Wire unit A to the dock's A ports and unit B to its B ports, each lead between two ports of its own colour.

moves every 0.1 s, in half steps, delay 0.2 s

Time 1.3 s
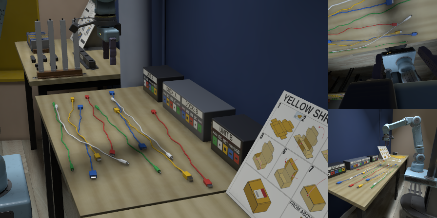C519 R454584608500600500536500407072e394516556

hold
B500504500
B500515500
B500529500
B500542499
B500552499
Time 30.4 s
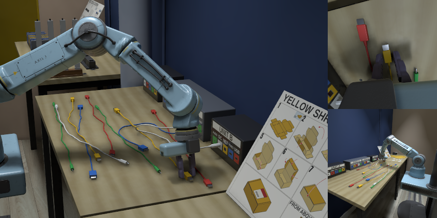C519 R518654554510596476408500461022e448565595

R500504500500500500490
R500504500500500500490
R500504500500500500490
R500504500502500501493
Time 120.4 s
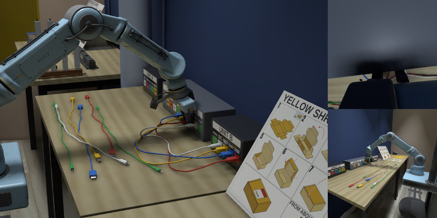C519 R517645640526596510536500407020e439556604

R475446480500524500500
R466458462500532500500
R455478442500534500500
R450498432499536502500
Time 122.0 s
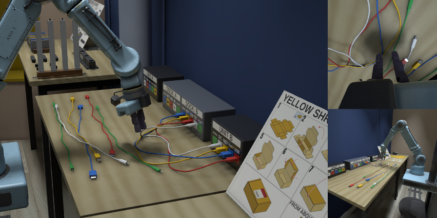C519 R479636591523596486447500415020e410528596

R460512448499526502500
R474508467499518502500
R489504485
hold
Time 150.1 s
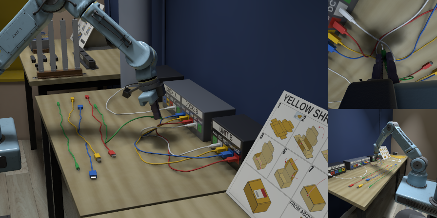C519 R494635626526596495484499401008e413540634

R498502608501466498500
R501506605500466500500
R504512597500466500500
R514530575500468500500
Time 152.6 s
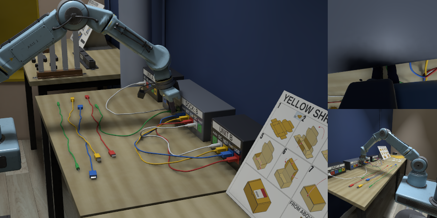C519 R505645668524597509536500407008e425556645

R523500509
R517500507
R515500506
R508500503
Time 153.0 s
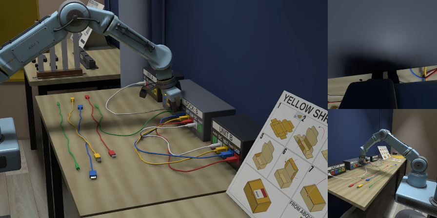C519 R507645668523597509535500406008e426558645

R500500500
R498500499
hold
hold
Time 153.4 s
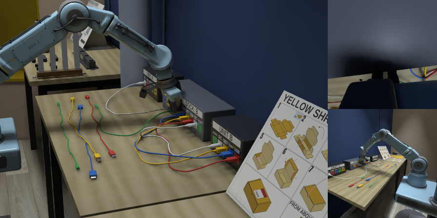C519 R507645668525596509536500407008e425556645

R497498501500500500510
R497498501500500500505
hold
hold
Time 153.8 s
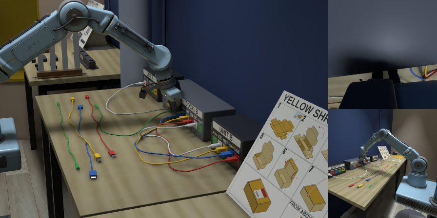C519 R506645668525596509536500407014e425556645

R498488499
R491464499500496500500
R482448502500488500500
R472446505500474500500
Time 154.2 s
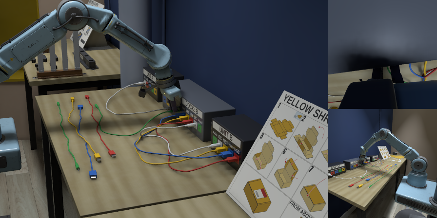C519 R505640668525596510538500408014e423554644

R460462512500464500500
R444482522500462500500
R434496532500462500500
R432502536499462502500
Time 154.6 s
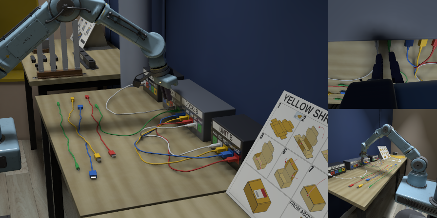C519 R497633671522596515558500418014e417546640

R431502533499462502503
R431502533502462501503
R431502533502462501500
R430502534500462500500
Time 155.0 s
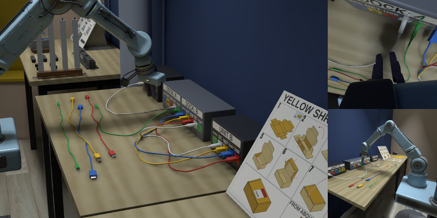C519 R482634678517596521579500438017e412540637

R429502536500460500500
R430502534499460502500
R431504533499462502500
R430502534500462500500
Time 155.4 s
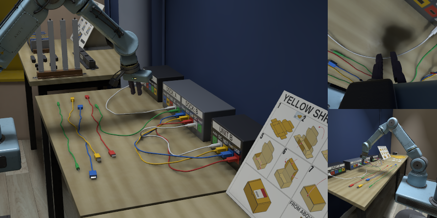C519 R465634686509597524594500467017e408536636

R430502532500462500500
R431504533499462502500
R431504533500462500500
R428504533500460500500
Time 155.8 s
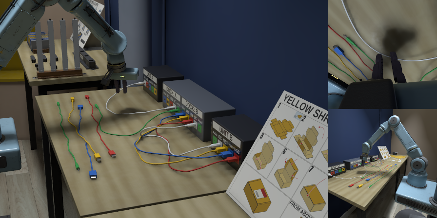C519 R451635692503597526600500491017e404533636

R430506532501462503500
R431508533501462503500
R438508530500464500500
R447506524500470500500
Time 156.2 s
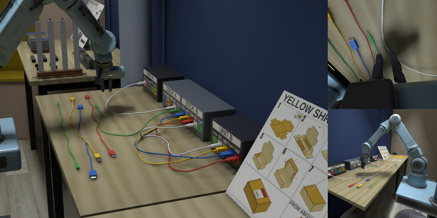C519 R434636700494597525597500524017e403532637

R464504517500482500500
R485504507500492500500
hold
R501500498
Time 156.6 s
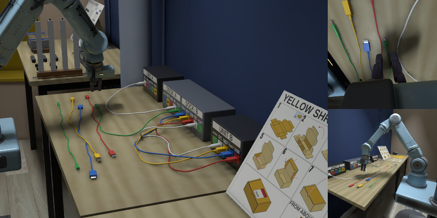C519 R428637703491597524594500535017e402532639

hold
R500510500
R503530502
R503548502
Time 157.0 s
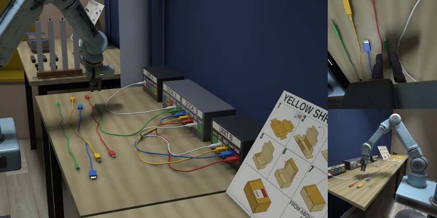C519 R428639703491597524594500535017e403533639

R504558501
R502554501
R502544501500498500500
R502526501500498500497
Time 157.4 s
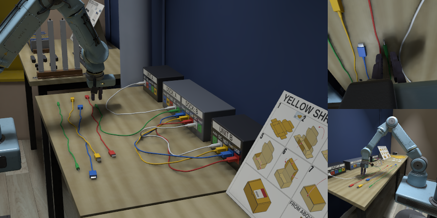C519 R429649703491597524594500535017e409538643

R509512501
R509506504
R505508503
R501508503
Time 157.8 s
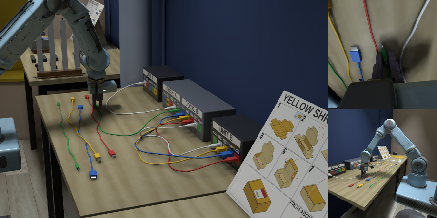C519 R430653704490597524593500536014e412541644

R499504502
hold
R500500500500500500486
hold
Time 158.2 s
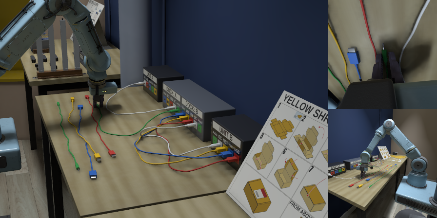C519 R430654704491597524593500536013e412542645

hold
hold
hold
hold
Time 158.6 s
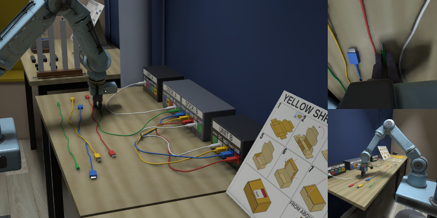C519 R430654704491597524593500536008e412542645

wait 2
R502478501500504500500
R503454502500508500500
R507444507500520500500
R515448510500532500500
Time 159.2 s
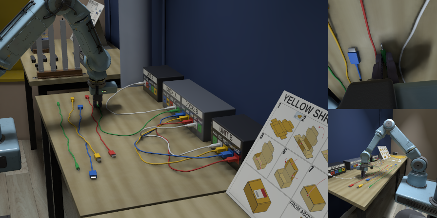C519 R430649704491597524594500534008e409539644

R518452512500536500500
R521456515500536500500
R528466519500538500500
R530476523500538500500
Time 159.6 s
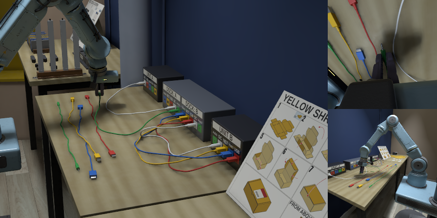C519 R434640707497597526599500512008e402533645

R537486528500536500500
R543494529500536500500
R544500531500538500500
R543500532501538498500
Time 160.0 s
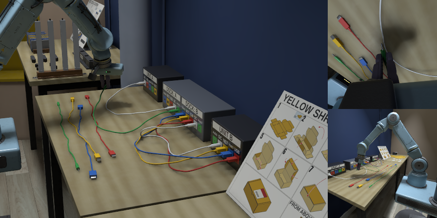C519 R441635712504597526599500484008e400534651

R545500533501536498500
R546500532500536500500
R544500531500538500500
R545500533501538498500
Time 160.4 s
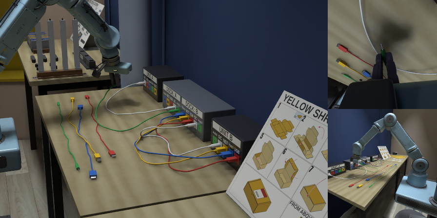C519 R451635719511596524591500458008e401538659

R545500533499538497500
R544500531498536499500
R541504528500536500500
R537512523500534500500
